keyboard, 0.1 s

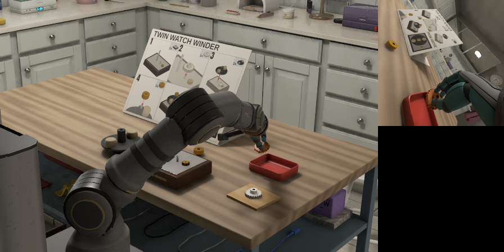R 192 644 1510, 27 91 32, 14 -37 92, 10, tips 13 29 104, 20 51 106, 5 51 105. Base. Camera 732, 0 37 93, 100 0 0

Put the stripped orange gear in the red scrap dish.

> d5 f4 w1 x10
